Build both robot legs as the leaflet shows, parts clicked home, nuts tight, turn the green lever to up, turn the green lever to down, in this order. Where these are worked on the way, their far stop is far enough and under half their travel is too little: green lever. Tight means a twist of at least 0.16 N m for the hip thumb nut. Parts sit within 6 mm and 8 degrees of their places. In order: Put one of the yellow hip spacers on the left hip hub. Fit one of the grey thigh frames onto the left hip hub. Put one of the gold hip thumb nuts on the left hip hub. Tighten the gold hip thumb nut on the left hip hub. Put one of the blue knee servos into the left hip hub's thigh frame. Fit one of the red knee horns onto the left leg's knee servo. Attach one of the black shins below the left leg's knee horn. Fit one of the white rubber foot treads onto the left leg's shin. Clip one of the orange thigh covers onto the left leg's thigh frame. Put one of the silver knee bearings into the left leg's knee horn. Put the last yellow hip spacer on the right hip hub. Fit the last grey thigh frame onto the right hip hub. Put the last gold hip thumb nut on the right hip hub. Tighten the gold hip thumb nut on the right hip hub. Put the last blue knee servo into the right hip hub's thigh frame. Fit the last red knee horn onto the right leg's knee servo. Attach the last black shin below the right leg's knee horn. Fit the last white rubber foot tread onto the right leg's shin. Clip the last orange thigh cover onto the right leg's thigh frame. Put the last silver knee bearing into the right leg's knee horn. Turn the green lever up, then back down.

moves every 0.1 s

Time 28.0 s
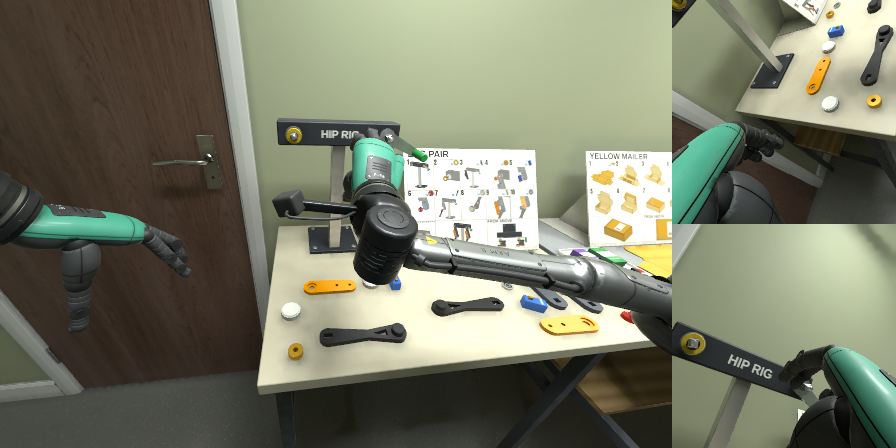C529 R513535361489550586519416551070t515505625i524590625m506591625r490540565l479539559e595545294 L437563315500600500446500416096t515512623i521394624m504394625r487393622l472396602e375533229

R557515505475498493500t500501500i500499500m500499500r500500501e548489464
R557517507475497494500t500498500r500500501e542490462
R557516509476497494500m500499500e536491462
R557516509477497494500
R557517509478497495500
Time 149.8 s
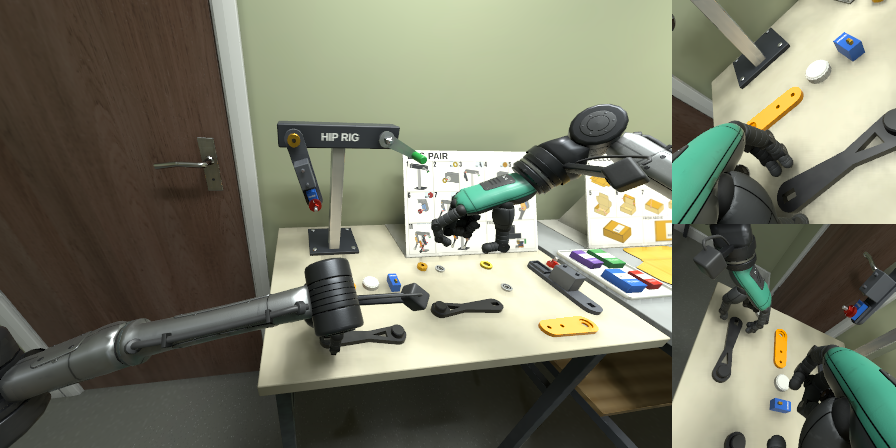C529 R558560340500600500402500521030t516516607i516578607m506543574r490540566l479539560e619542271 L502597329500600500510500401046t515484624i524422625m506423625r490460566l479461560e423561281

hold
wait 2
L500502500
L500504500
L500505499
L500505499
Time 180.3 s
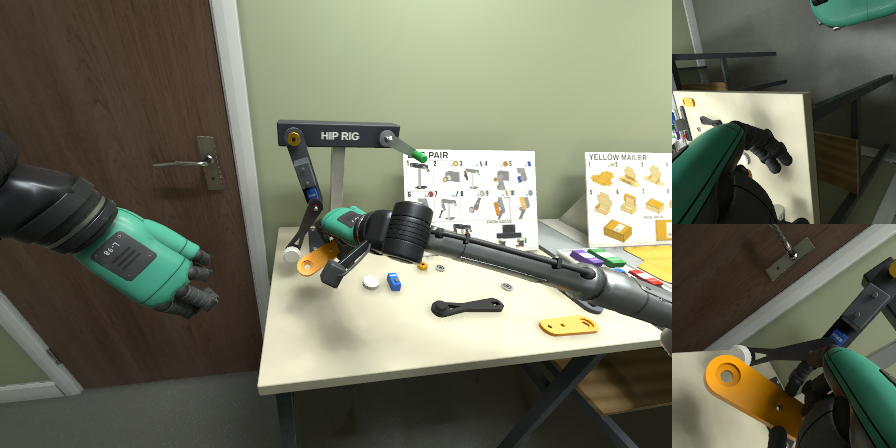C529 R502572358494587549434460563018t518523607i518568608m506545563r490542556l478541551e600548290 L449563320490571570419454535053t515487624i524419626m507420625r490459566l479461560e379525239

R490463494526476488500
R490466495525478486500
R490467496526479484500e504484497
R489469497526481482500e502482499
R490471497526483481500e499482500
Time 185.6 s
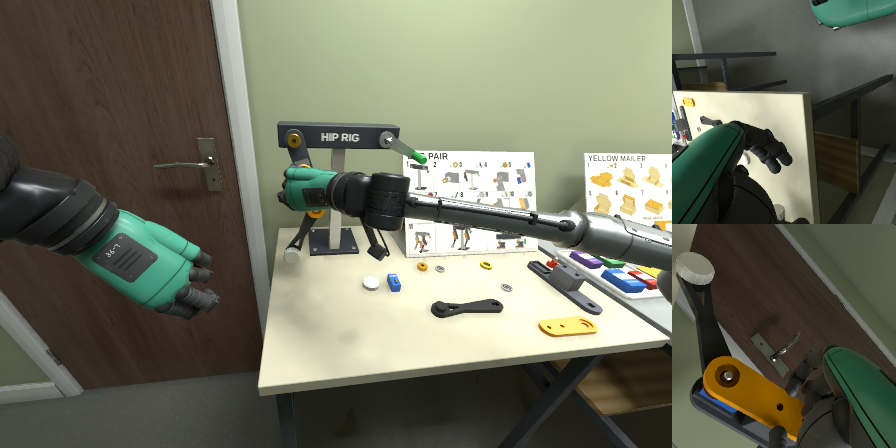C529 R487543373485498599405528486018t517524607i518568608m506545563r490542556l478541551e594532295 L449564321490571570419454535053t515487624i524419626m507420625r490459566l479461560e380525239

R501498500t501500500i500499500
R501496500t500499500i500501500
R500494499t499498500i500502500
R500494497t499497500i500502500
R501495495t499497500i500502500
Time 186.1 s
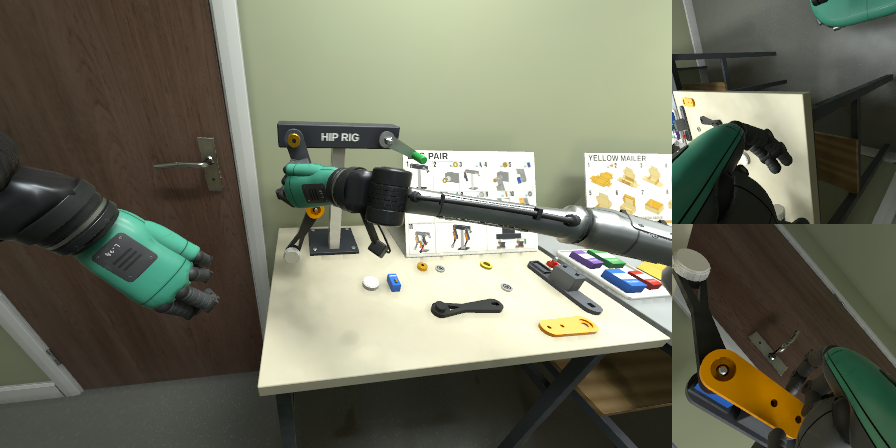C529 R487541372485499599405528486022t517521607i518572608m506545563r490542556l478541551e594531294 L449564321490571570419454535053t515487624i524419626m507420625r490459566l479461560e380525239

R501497494t499496500i499505500m500499504r500499503l500499502
R501498494i499504499m500500506l501497503
Rt500499499m500500506r501497504l501498505
R500500499m500500506r500499506
Rm500499505r500500505
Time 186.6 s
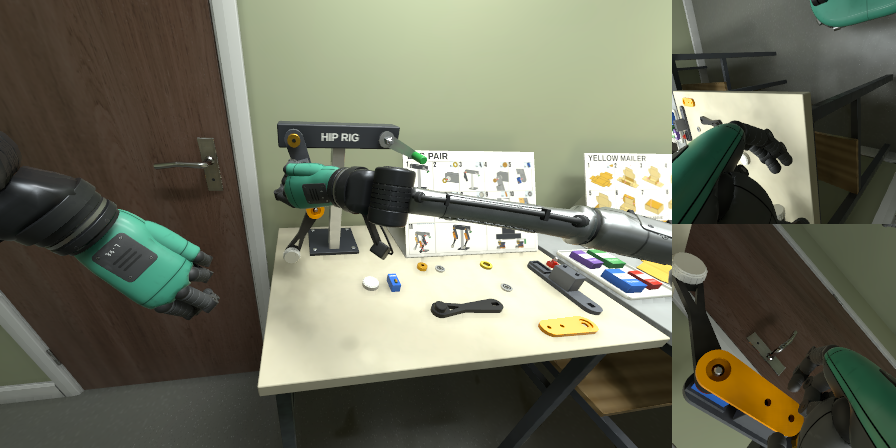C529 R488541370485499599405528486027t517518606i517576607m506544571r490539563l479539556e595531294 L449564321490571570419454535053t515487624i524419626m507420625r490459566l479461560e379525239

Rl500500502
Rt500502500i500497500m500500502r500501502l500500503
R500499499499500500500t500508500i500492500r500500502
Rt501511500i501488500
R500499500499500500500t501510500i501488500
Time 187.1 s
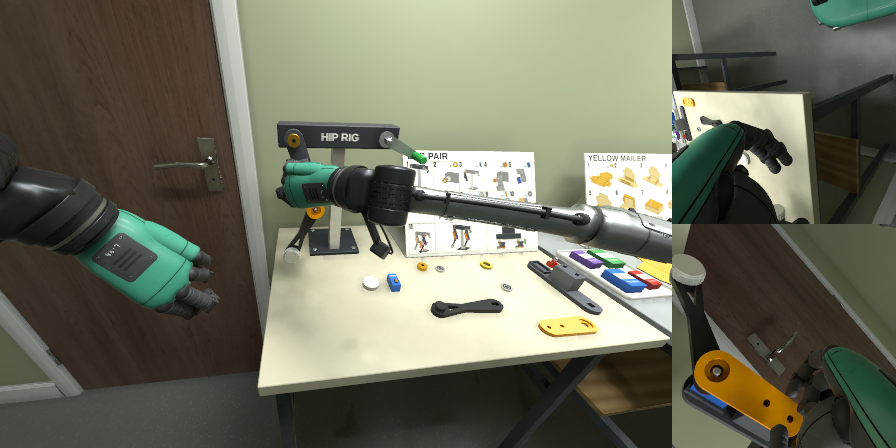C529 R487541370485500599405528486014t517527606i517567608m506544574r490540566l478539560e595530294 L449564321490571570419454535053t515487624i524419626m507420625r490459566l479461560e380525239

Ri501495500
R500500501499500499500t500504500i499504500
R499500500498500499500t500504500i499506500
Rt500499500i501496499
Rt500500497i502488496m500500498r500500498l501500498
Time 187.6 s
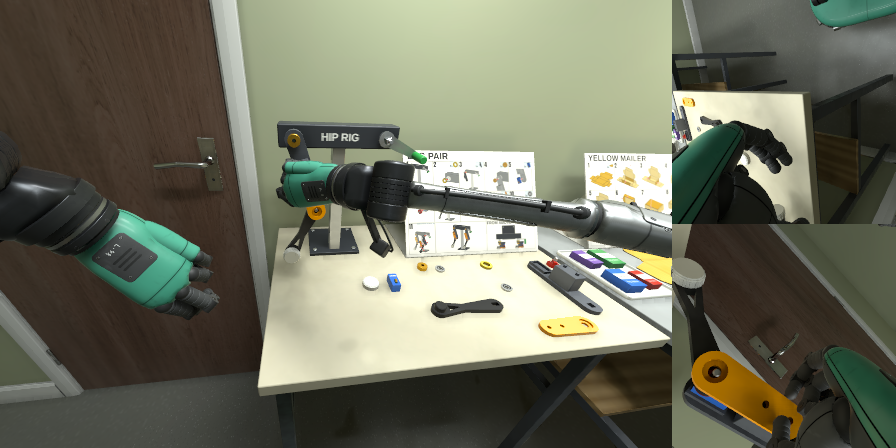C529 R487541370485502599405528485007t518532606i518564607m506544574r490540566l478539560e594529294 L449564321490571570419454535053t515487624i524419626m507420625r490459566l479461560e380525239

Rt500501500i500496500m499500500r500501500l501500500
Rt500503500i500497501m500500501r500500501
Rr500500501l500500501
R500499501t501500500i500499500
Rt501505497i501494497m500500498r500500498l500500499
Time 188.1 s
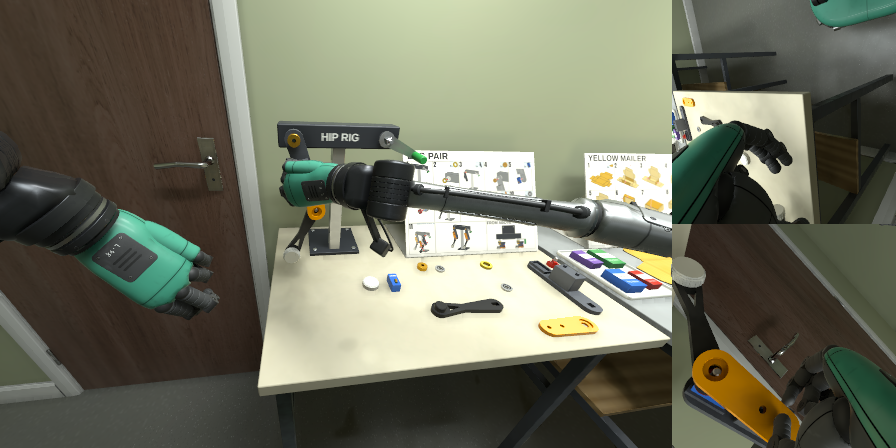C529 R487541371485502599405528486002t518534606i518559607m507543574r490540566l479539560e594529294 L449564321490571570419454535053t515487624i524419626m507420625r490459566l479461560e380525239

R499500502t500500501i500499500m499500500r500500499l501500500
R498500504t500502499i501497499m500500499l500500499
R497501505t500506498i501494498m500500498r500501498l500500498
R497501506t499499501i499502501m500500501r500500501l500500501
R496501507t499499502
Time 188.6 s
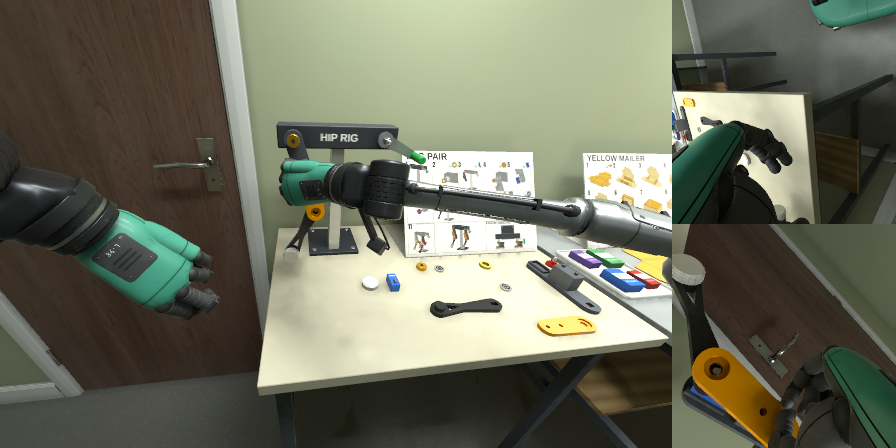C529 R486541372485502599405528485000t518538603i519556607m506543573r490540565l479539559e592529295 L449564321490571570419454535053t515487624i524419626m507420625r490459566l479461560e379525239

R497501509500501500500t499497504i499504502
R497501511t499497505i500502500
R497501511t499497506
R497501511t499496507
Rt499496508
Rt499495509i500500501
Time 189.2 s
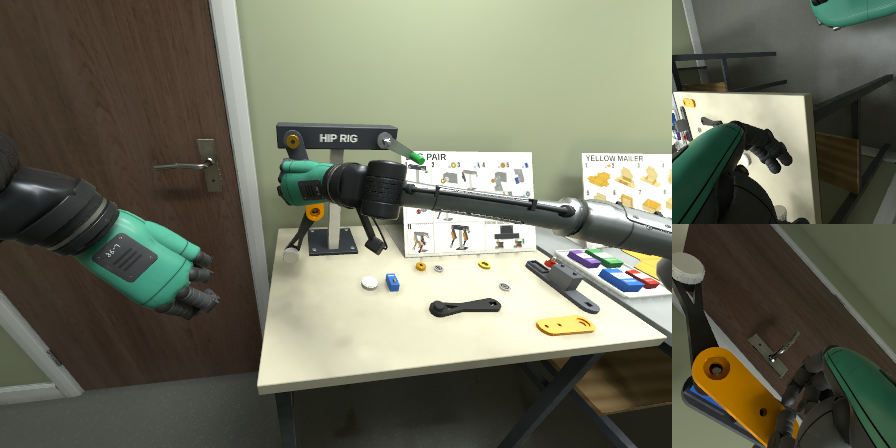C529 R486541373486502599405528486000t518537602i519559607m506543574r490540566l479539560e591530296 L449563321490571570419453535053t515487624i524419626m507420625r490459566l479461560e379525240

Rt498495509
Rt498494509
hold
Rt497494509
R497501514t497493509
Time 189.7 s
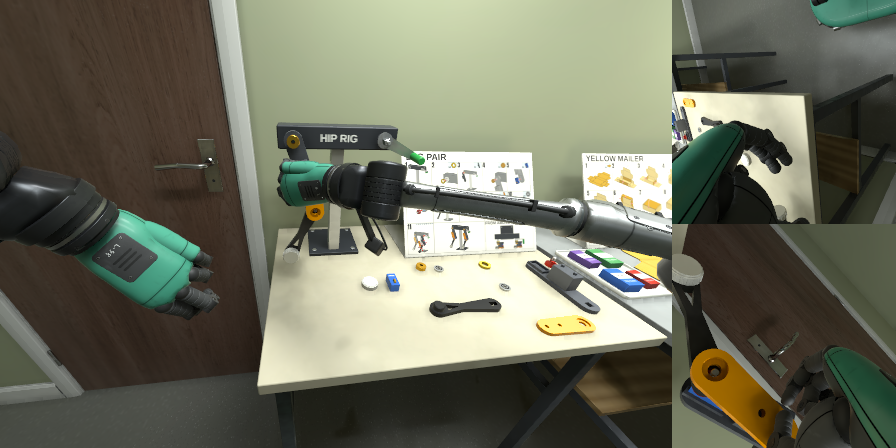C529 R486541373486502599405528486000t518537604i519559608m506543574r490540566l479539560e591530296 L449563321490571570419453535053t515487624i524419626m507420625r490459566l479461560e379525240

R497501515
R497501516
hold
Rt496492509
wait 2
R497501517
R496501518t496492509
hold
Rt495492509
hold
Rt495491509
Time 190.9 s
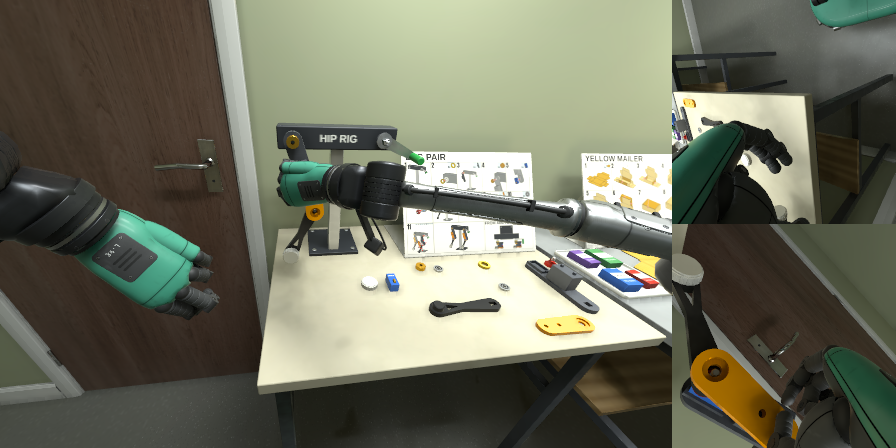C529 R485541373485502599405528486000t518536603i519559608m506543574r490540566l479539560e591530297 L449563321489571570419453535053t515487624i524419626m507420625r490459566l479461560e379525240

hold
R497501519
hold
R496501519
hold
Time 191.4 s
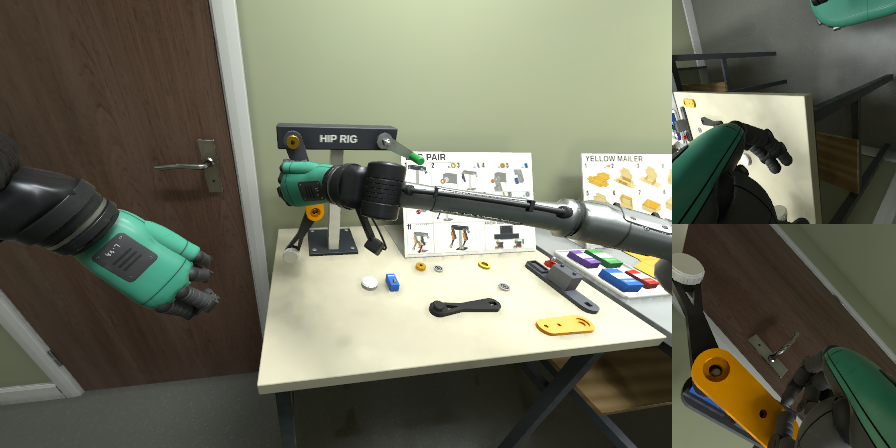C529 R485541374485502599405528486001t517536602i519559608m506543574r490540566l479539560e591530297 L449563321489571570419453535053t515487624i524419626m507420625r490459566l479461560e379525240

hold
R496500520
R496500521
hold
hold
hold
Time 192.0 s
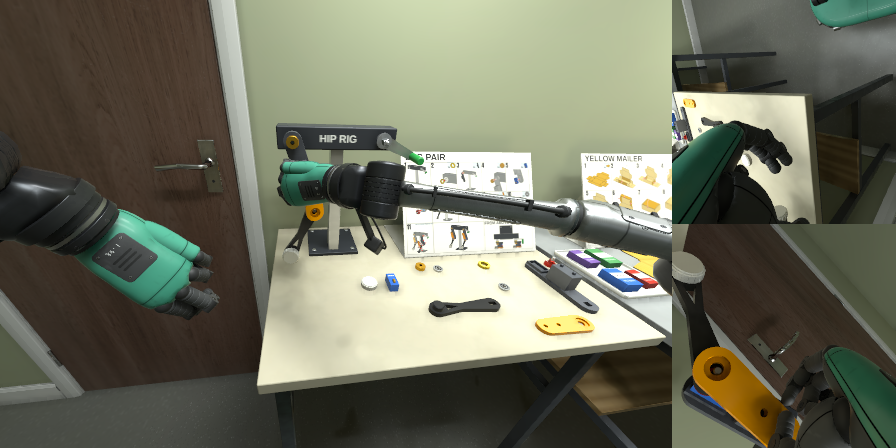C529 R485541374485502599405528485000t517536601i519559608m506543574r490540566l479539560e591530297 L449563321489571570419453535053t515487624i524419626m507420625r490459566l479461560e379525241

L498504506503497499500t500501500i500498500m500498500
R495501519 L499505508507494498500
R495501518 L501507511513489496500
L503509515520485493500t500501500
R496501518 L505509516523486492500
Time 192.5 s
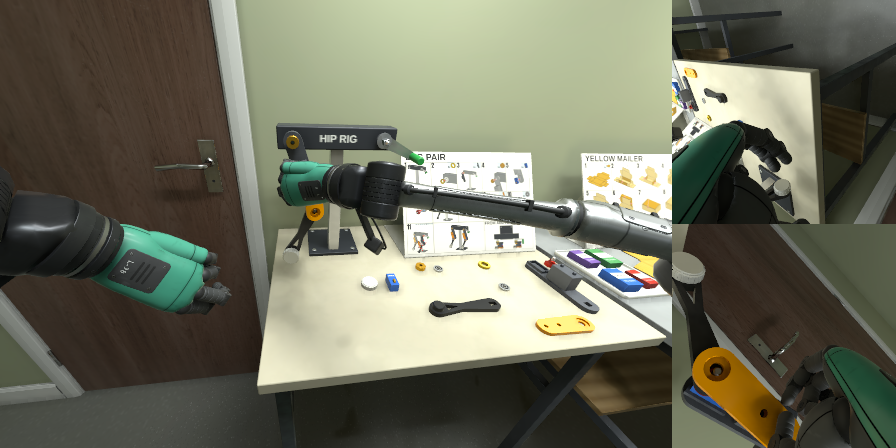C529 R485541374485502599405528485000t517536601i519559608m506543574r490540566l479539560e591530297 L450564325481556581412453512055t515488624i524418626m507418625r490459566l479461560e377528237

R496500517 L507508516523487491500
L509508517523489490500
L511508517523492490500
R496500516 L512507518523493491500e503526516
Rt496492512 L515506521524494490500e507536523
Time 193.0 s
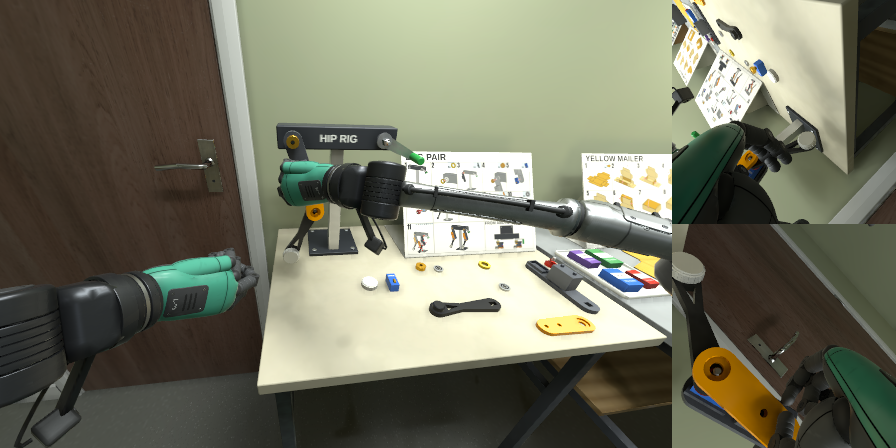C529 R486541374485502599405528485000t517536602i519559608m506543574r490540566l479539560e591530297 L456565332470522593407471477056t515488624i524418626m507418625r490459566l479461560e377537241

L519505525526495489500e511546527
R497500515 L525503530527497488500e520549533
L533502537527498488500
L540499541523499491500
R497501515 L543496541516500494500
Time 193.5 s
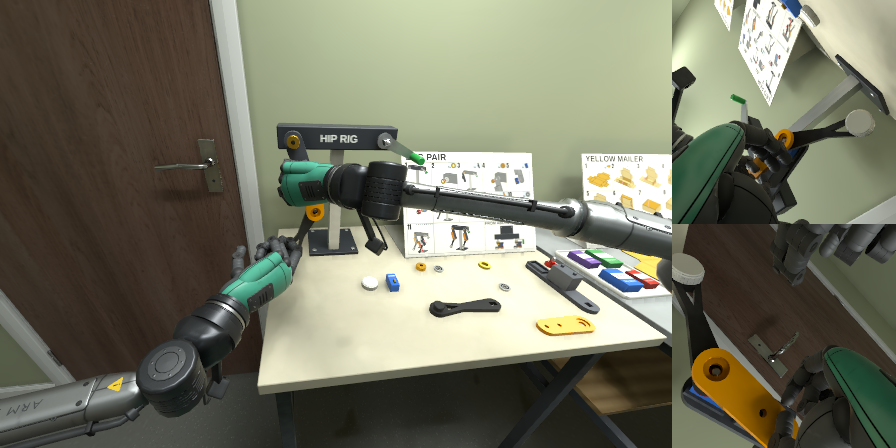C529 R486541373485502599405528486000t518537603i519559608m506543574r490540566l479539560e592530296 L472564348465485593406504465056t515488624i524418626m507418625r490459566l479461560e390560260

L539494539509501496500e540513537
Rt496491510 L532494535505501498500e534503530
R497500514 L522495528
Rt496490510 L512498520
R497500514t496490509 L505500512
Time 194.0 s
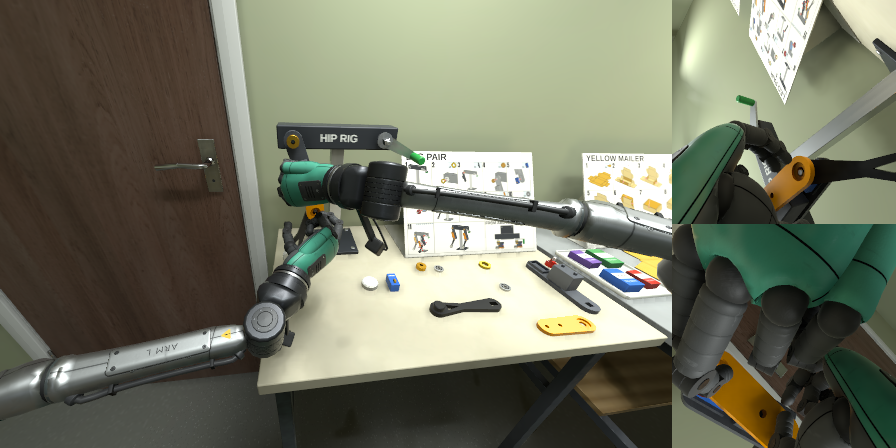C529 R486541373485502599405528486000t517537604i519559608m506543574r490540566l479539560e592530296 L488560363465477591406510467056t515488624i524418626m507418625r490459566l479461560e407563274

L501501507
hold
hold
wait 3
L497504504
L497505506
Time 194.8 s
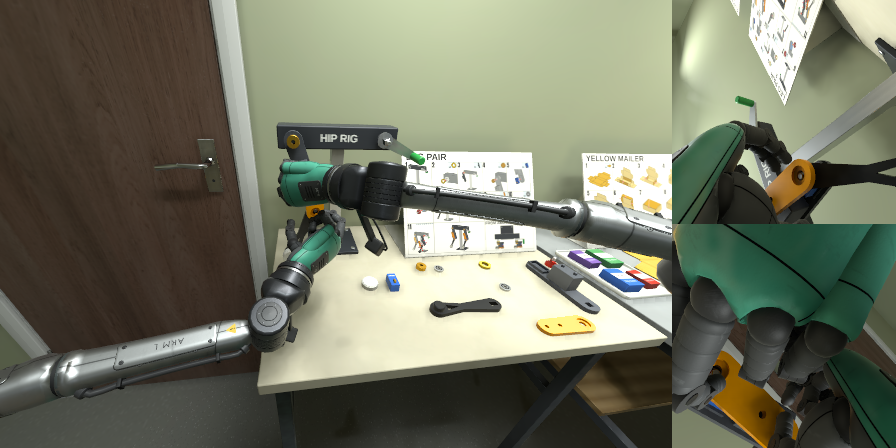C529 R486541373485502599405528486000t517536604i519559608m506543574r490540566l479539560e592530296 L489559364466477591406510467056t515488624i524418626m507418625r490459566l479461560e407563274

L497505506
Rt497491508
R498500514 L498503503
hold
hold
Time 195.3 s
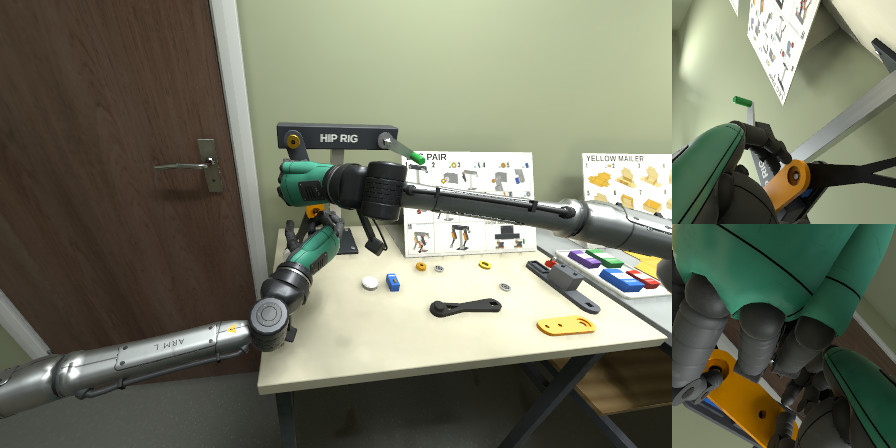C529 R486541373485502599405528486001t517536603i519559608m506543574r490540566l479539560e592530296 L488560364466477591406510467056t515488624i524418626m507418625r490459566l479461560e408564274

L502500506501501500500t500498500
Rt497492508 L505497509501502501500t501488499i500505499m499505499r500500498l500500499
L504496512t500497500i500502500m500502500r500501500l499500500
L503496514500501500500t500491500i500505500m500505500r500500499l500500499
Rt497492507 L501497515t499504501i500500501m500500501r500500501l500500501
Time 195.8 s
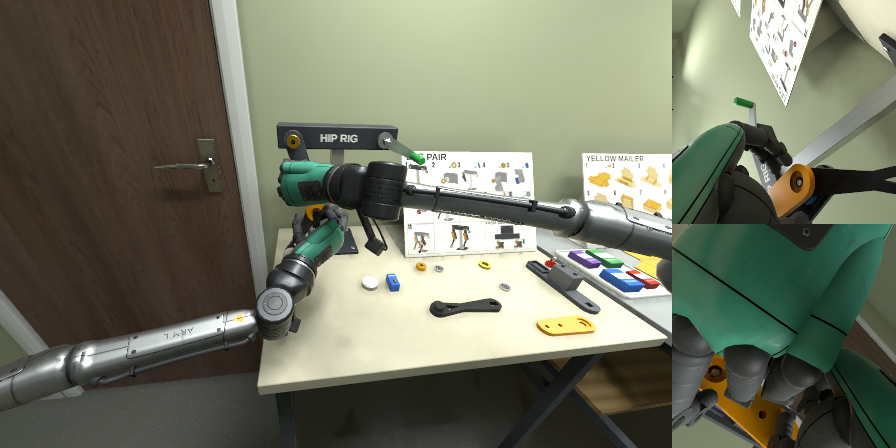C529 R486541373485502599405528486001t517536603i519559608m506543574r490540566l479539560e592530296 L491558368468476591405509469046t515482624i524421625m506421625r490460566l478461559e410563276

L501497513
Rt497493507 L499499510i500499500
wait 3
Rt498495507
hold
Rt498495506 L499502503
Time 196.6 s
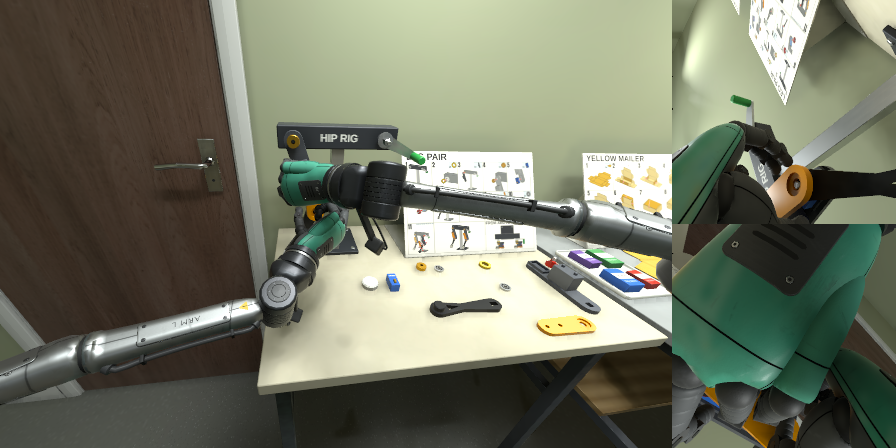C529 R486541373486502599405528486001t517535602i519559608m506543574r490540566l479539560e592530296 L491557371468475591405509469049t515485625i524421626m506421625r490459566l479461560e411562277

L499502502
hold
Rt498496507
hold
Rt498496506 Lt500496500i500503500m500503500
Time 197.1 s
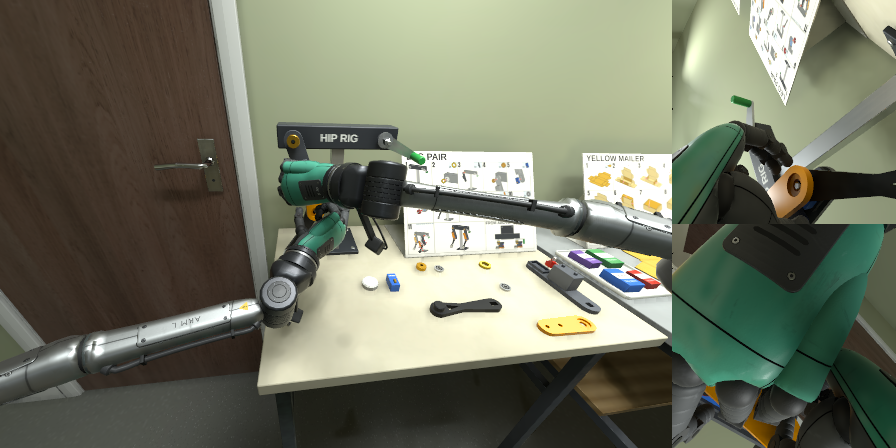C529 R486541373486502599405528486001t517536601i519559608m506543574r490540566l479539560e592530296 L491557371468475591405509469049t515485625i524421626m506421625r490459566l479461560e411562277

L498501503t500494500i500505500m500505500
L497501503i500505500m500505500
L497501503t500495500i500506500m500505500
Rt499496507 L498501503t500495500i500506500m500505500
Rt499497507 Lt500495500i500501500m500501500
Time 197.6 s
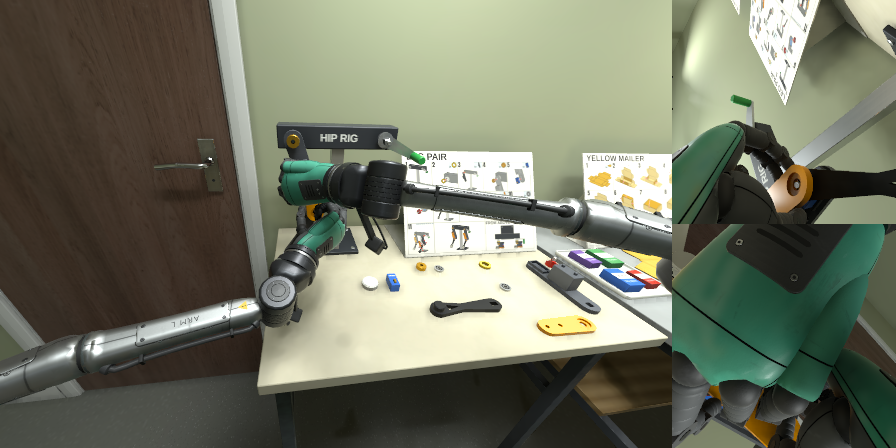C529 R486541373485502599405528486001t517536601i519559608m506543574r490540566l479539560e592530296 L491556371468475592405509469036t515478625i524428626m506427626r490459566l479461560e411562277

Lt500499500i500502500m500501500
Lt501491498i499506499m500505499r500500499l500500499
Lt501483496i499511498m500510497r500500497l501500497
Lt502477493i499513497m500512496
Lr500500497l501499497
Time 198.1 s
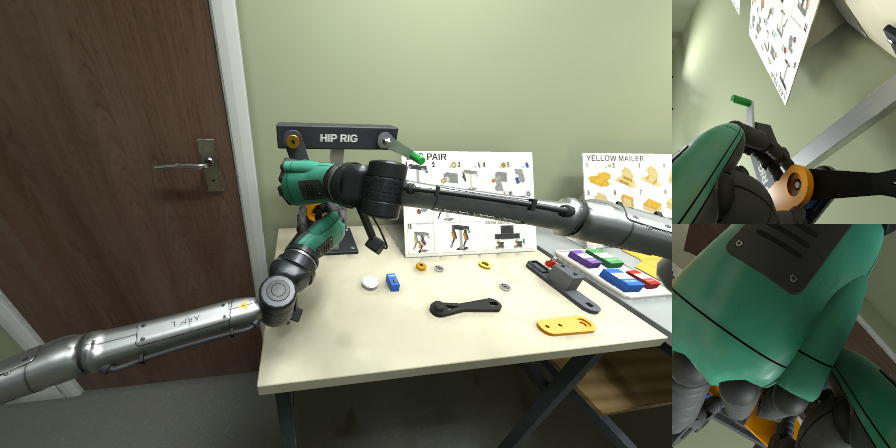C529 R486541373485502599405528486000t517536601i519559608m506543574r490540566l479539560e591530296 L491556371468475591405509469032t515476625i524429626m507429625r490459564l479461557e411562277

Lt502476493i498514496m499512496r500500497l501500497
Lt502477493l500500498
Rt499496508 Lr500500497l500500498
hold
Lr500500497l500499498
Rt498495508
R497501510
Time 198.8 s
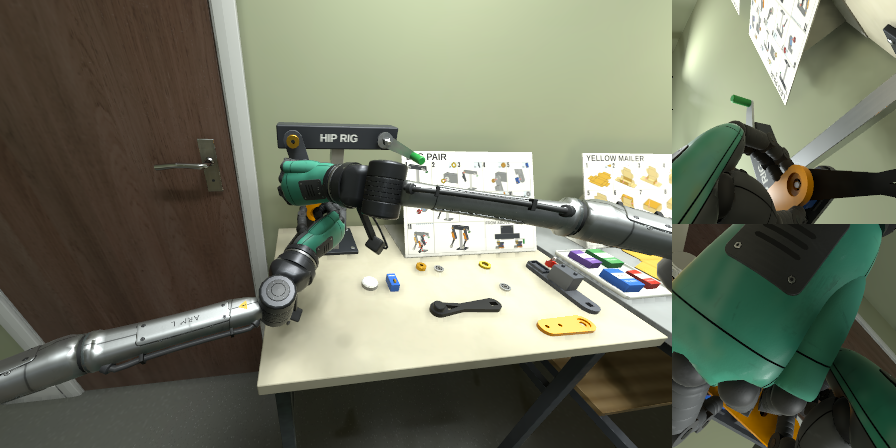C529 R486541373485502599405528486000t517537601i519559608m506543574r490540566l479539560e592530296 L491556371468475591405509469032t515476624i523429625m506429625r491460558l479460553e411562277

R499500504 Lr499499498l500499498
R500500498t498495508
R501500493
R503499489 Lr500498499
R502499489496501499500t501499501
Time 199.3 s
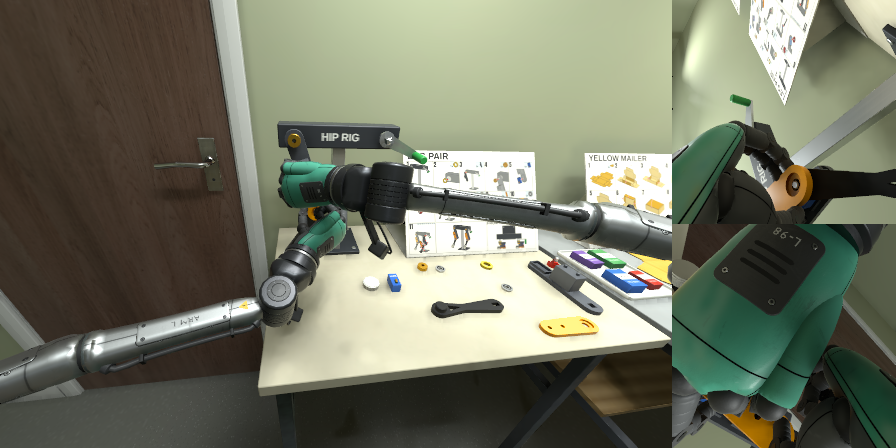C529 R487541369486502599405528486004t516532609i519559608m506543574r490540566l479539560e594530294 L492556370468476592405510470032t514476624i523429625m506429625r490458556l478459551e412562276

R501497492493502498500t502503498
R500497495492503498500t502503497 L498501500
R499498497492503498500 L498501499500500500500
R499499498494502499500t500501499e497488499 L498501498502503497500e496501497
L497501498504506493500
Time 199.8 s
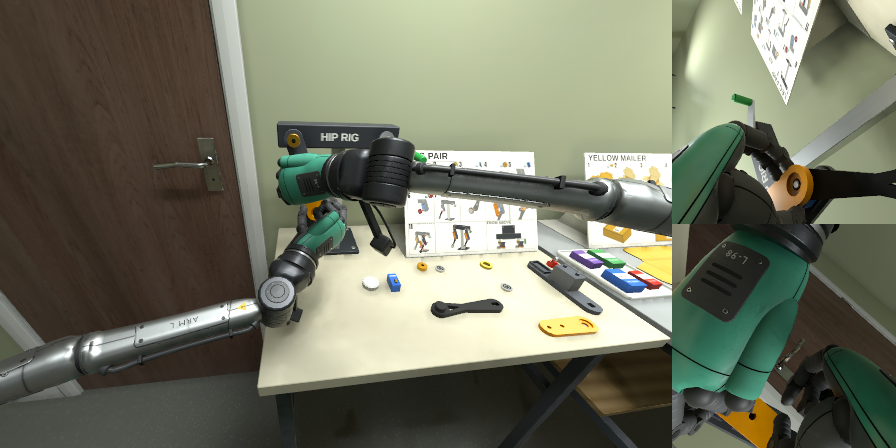C529 R487541366490515598405529486002t518535607i519559608m506543574r490540566l479539560e593523293 L491556370469475592405512471032t515476624i523429625m506429625r490457556l478459551e411562276

L497500498505508491500
L497500499505509492500
L497500499505509492500
L497500499505508492500
hold
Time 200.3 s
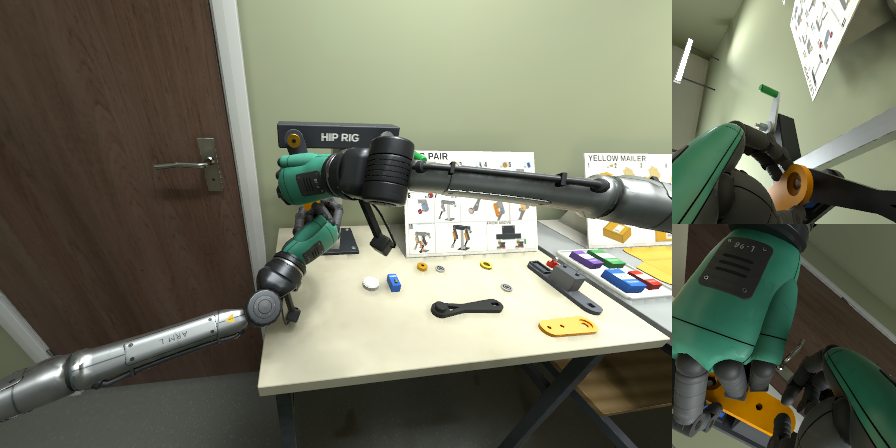C529 R487541366490515598405529486001t517535607i519559608m506543574r490540566l479539560e593523293 L491556370480470593405529488032t515476624i523429625m506429625r490457556l478459551e409567272

hold
L500500499501500500500
hold
hold
L500499499501501501500
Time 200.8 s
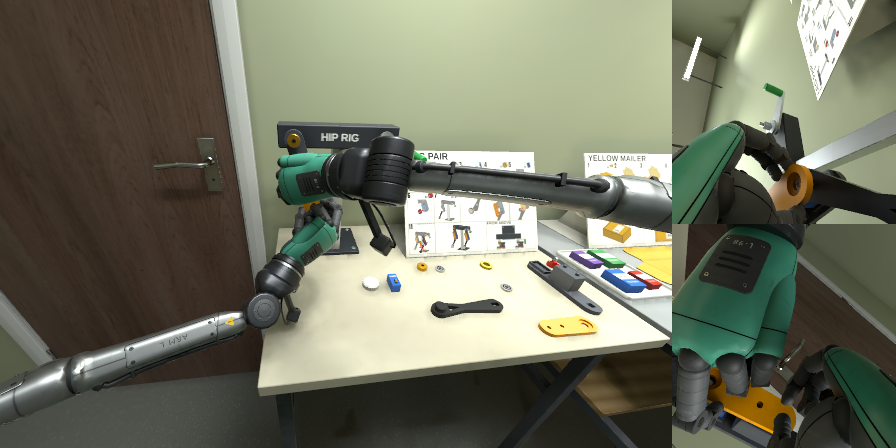C529 R487541366490515598405529486001t517535607i519559608m506543574r490540566l479539560e593523293 L491556370480469593405530490032t515476624i523429625m506429625r490457556l478459551e409568272

L501498499501501502500
hold
hold
L501499499501500500500
hold
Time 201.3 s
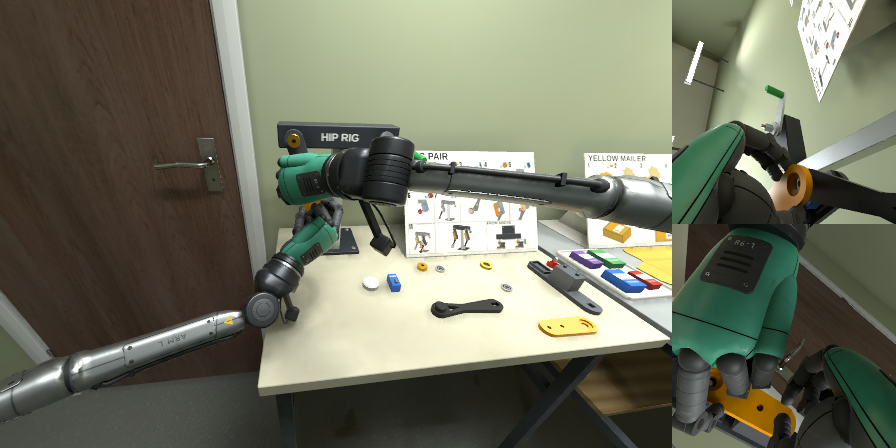C529 R487541366490515598405529486001t517535607i519559608m506543574r490540566l479539560e593523293 L491556369482468593404528491032t515476624i523429625m506429625r490457556l478459551e409567272

L500500500
Lt501477493i499514497
L500500501
L500499502
L500499502
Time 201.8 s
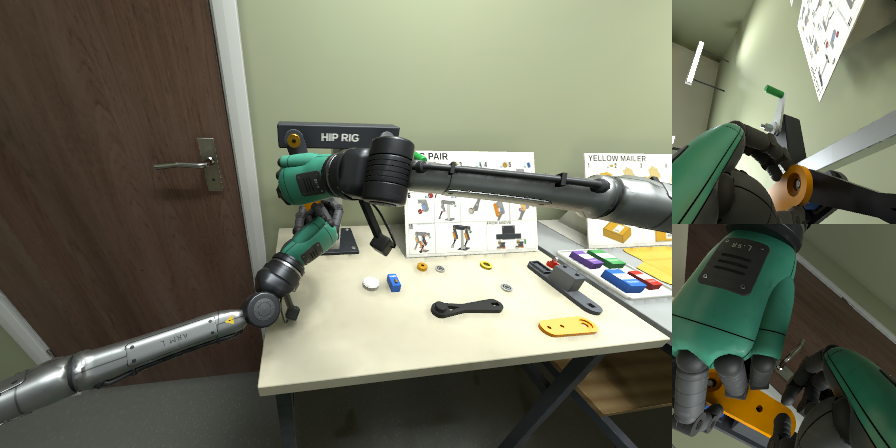C529 R487541366490515598405529486001t517535607i519559608m506543574r490540566l479539560e593523293 L491556370482467593404528491032t514476624i524429626m506429625r490457556l478459551e409568272

L500499502
L500499502
L500499502
L499499502
L499499502
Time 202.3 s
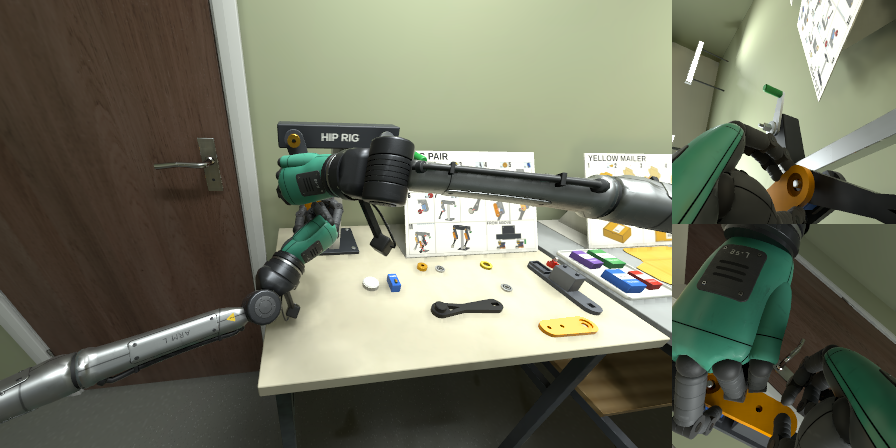C529 R487541366490515598405529486001t517535607i519559608m506543574r490540566l479539560e593523293 L491556371482467593405528491032t514476624i524429626m506429625r490457556l478459551e410567273

hold
L500499501
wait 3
R501500502
R501501504
R501502505500499499500
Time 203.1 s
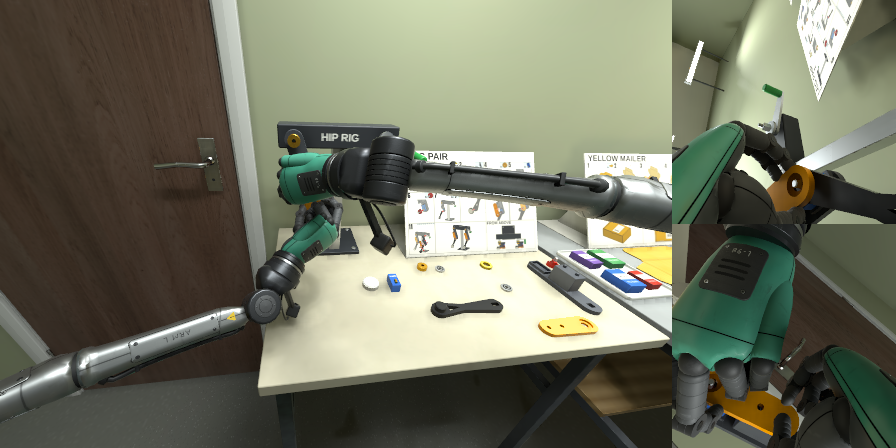C529 R488541367490515598405529486001t517535607i519559608m506543574r490540566l479539560e593523293 L491556371482467593405528491032t514476624i524430626m506429625r490457556l478459551e410567273

R501502505
R500501505
R500500504
R499500503
R499499502
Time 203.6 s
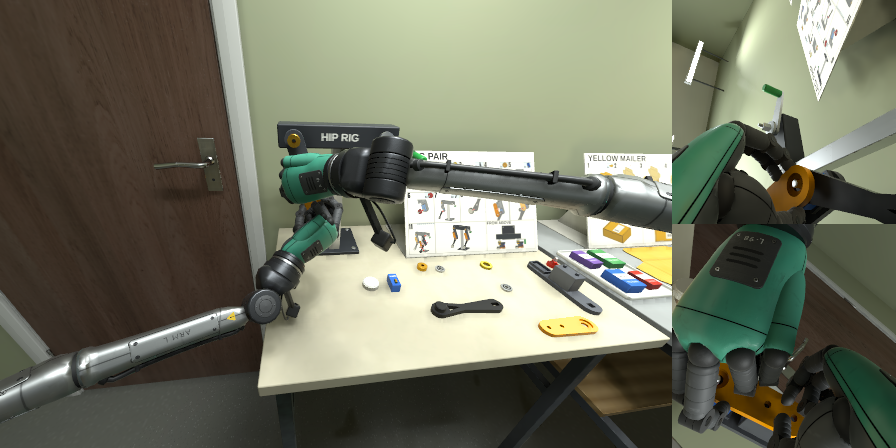C529 R488541369490515598406530486001t517535607i519559608m506543574r490540566l479539560e592523294 L491556371482467593405528491032t514476624i524430626m506429625r490457556l478459551e410567273

R500500502
R500500503
R499500503
R499499503
R499499503
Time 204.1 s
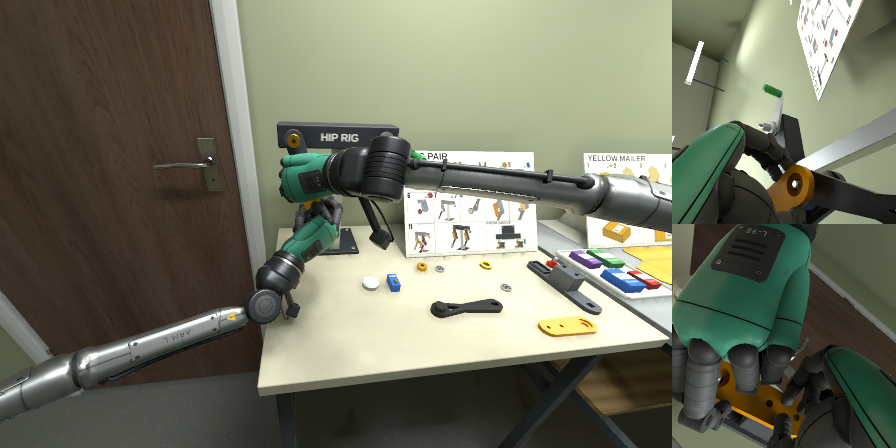C529 R487542371490515598406530485001t518535606i519559608m506543574r490540566l479539560e591523294 L491556371482467593405528491032t515476624i524430626m506429625r490457556l478459551e410567273

R499499504
R499500505i499500500
R500500500 L500500501
Ri499500500
hold
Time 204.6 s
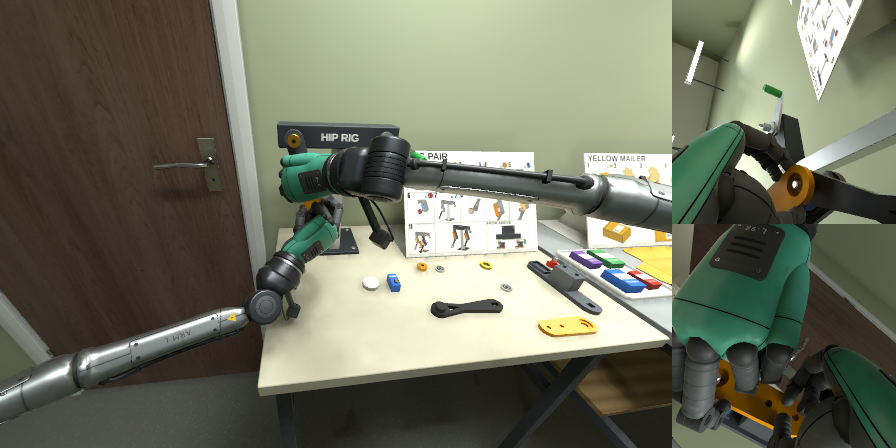C529 R487542371490515598406530485001t518535606i518559608m506543574r490540566l479539560e592523294 L491556371481467593405528491032t515476624i524430626m506430625r490457556l478459551e410568273

hold
L500499499
hold
R500499500
R500499501
R500499502
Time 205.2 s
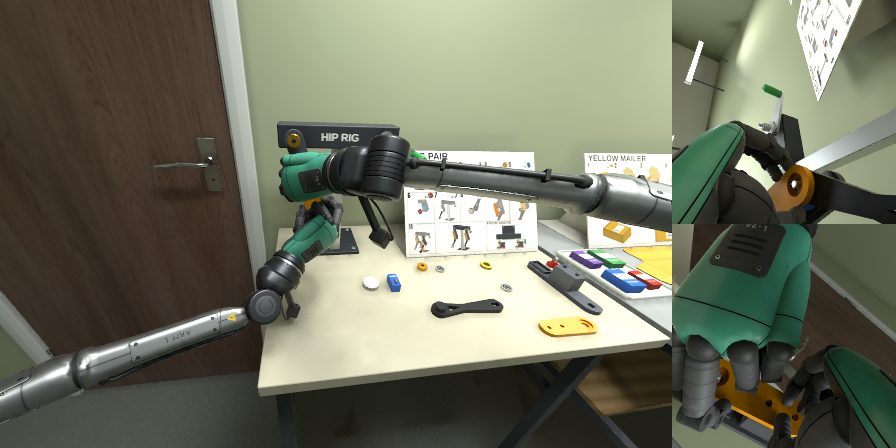C529 R487541371490515598406530485001t517535606i518559608m506543574r490540566l479539560e591523294 L491556371482467593405528491032t515476624i524430626m506430625r490457556l478459551e410568273

R500500503
R500500504
R500500504 Lm500510497
R500499503
R499500505
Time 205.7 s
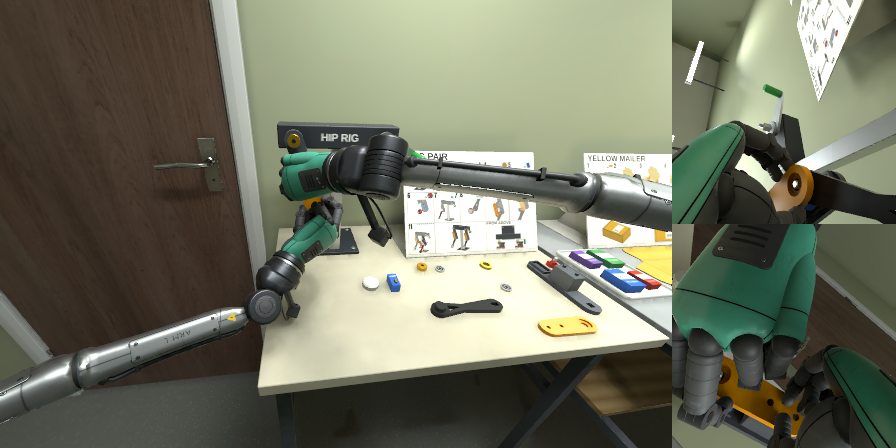C529 R487542373490515598406530485001t518535606i518559607m506543574r490540566l479539560e591523295 L491556371482467593405528491032t515476624i524430626m506430625r490457556l478459551e410568273

R499500506i500500501
hold
R500501501
R500500501
Rt500500501
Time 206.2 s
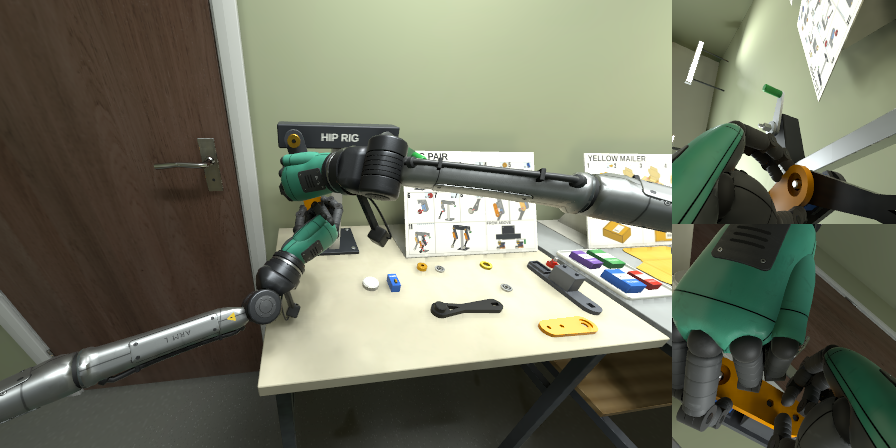C529 R487542372490515598406530485001t517535606i519558608m506543574r490540566l479539560e591523295 L491556371482467593405528491032t516477624i524430626m506430625r490457556l478459551e410568273

L500500500
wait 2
Ri499501501 Lt499478494i499512497m500509498
Lt499490498i499505499m500504499
Lt500501500i500499500m500500499
Rt500500501 Lm500499500
Lt500501500i500498500m500498500
Rt500500502 Lt500501500i500498500m500498500
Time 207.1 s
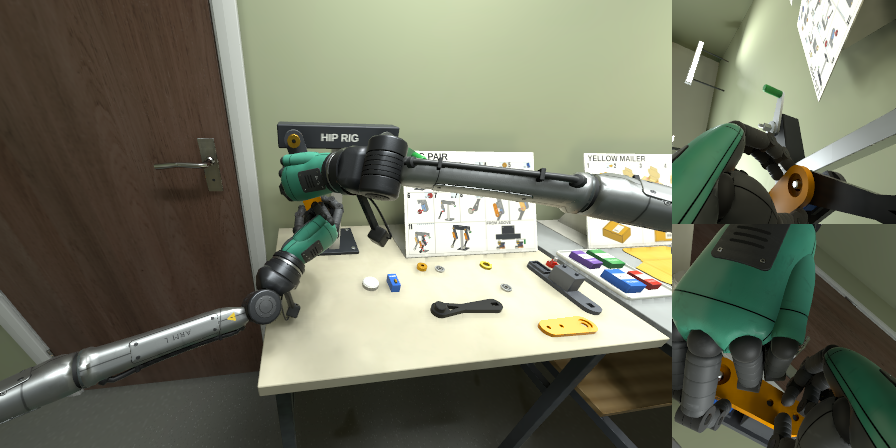C529 R487542372490515598406530485000t517535606i518558608m506543574r490540566l479539560e591523295 L491556371482467593405528491037t516479625i524427626m506428625r490457556l478459551e410568273

Lt500503500i500496500m500496500
Lt500509500i500492500m500492500r500500503l500500503
Lt500507500r500501504l500501503
R500500503t500499501 Li500496500r500502507l501502506
Lr500501504
